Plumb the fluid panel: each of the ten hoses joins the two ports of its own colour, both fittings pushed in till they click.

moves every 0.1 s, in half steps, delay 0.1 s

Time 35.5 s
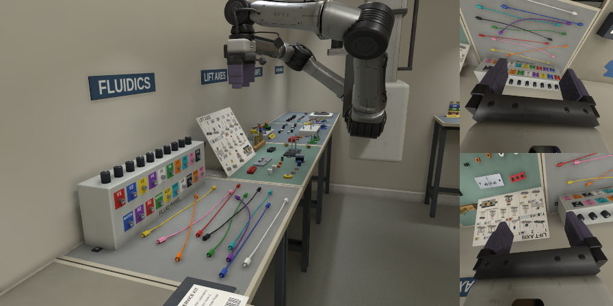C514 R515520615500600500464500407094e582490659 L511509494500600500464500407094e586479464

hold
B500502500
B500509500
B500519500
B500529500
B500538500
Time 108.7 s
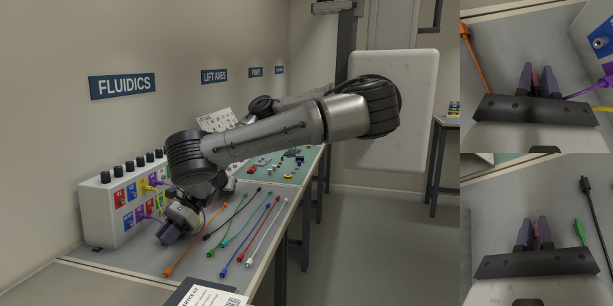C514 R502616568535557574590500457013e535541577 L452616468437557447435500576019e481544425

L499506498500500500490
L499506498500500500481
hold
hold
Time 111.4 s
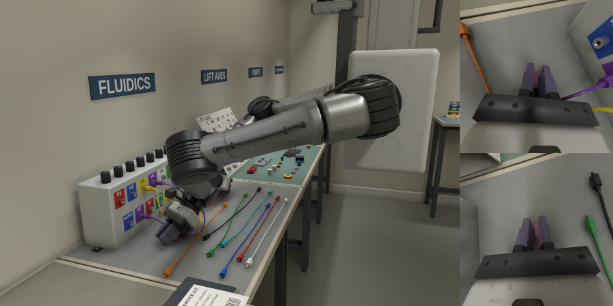C514 R497616569535557574590500457013e534542575 L452616468437557447435500576013e482544425

hold
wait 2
R500500500500500500515 L500500500500500500518
hold
hold
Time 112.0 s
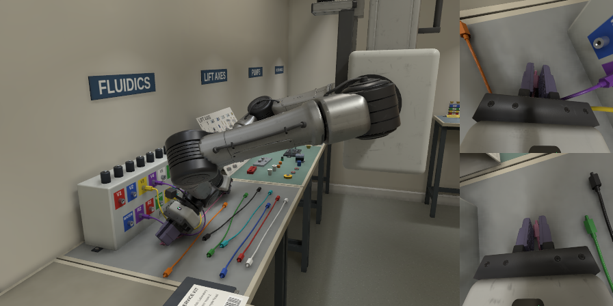C514 R497616569535558574590500457013e535542575 L452616468437557447435500576013e481544425

hold
hold
hold
hold
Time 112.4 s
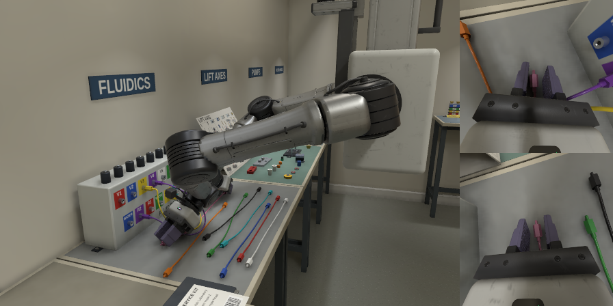C514 R497616569535558574590500457028e535542575 L452616468437557447435500576031e481544425

hold
hold
R501494502 L498494501
R501488502500500500508 L498488501500500500505
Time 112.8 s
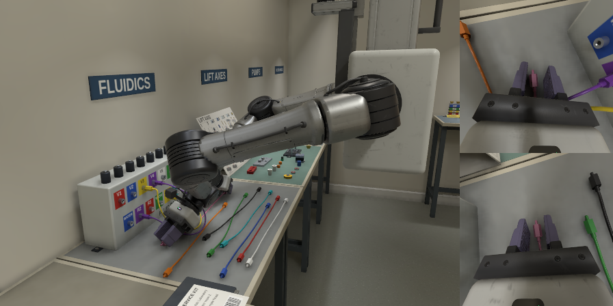C514 R497616569535558574590500457028e535542575 L452616468437557447436500576031e481544425

R499480503 L498480501
R500476500 L500476500
R500476500 L499476498
R500480500 L499482498
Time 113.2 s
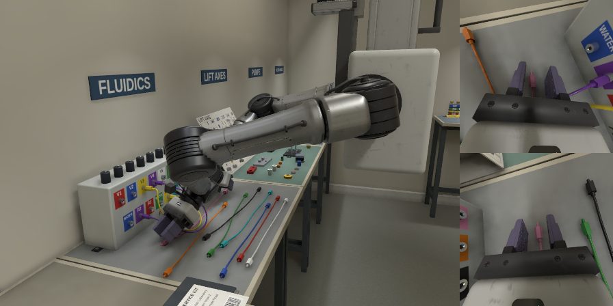C514 R497612570535558574590500457036e535539576 L452612468437557447436500576036e481542424

R500486500 L500486500
R500492500 L501490502
hold
hold
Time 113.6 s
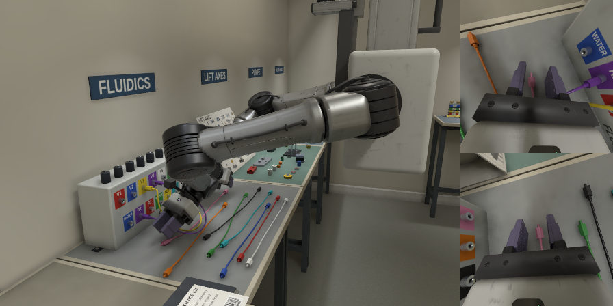C514 R497609570535558574590500457036e535537577 L452609468437557447436500576036e480540423

hold
R500502500500500500492 L502502499500500500495
R501510497500496500500 L504510500
R502520495502494499500 L507520501500502500500
R503530496 L507530501
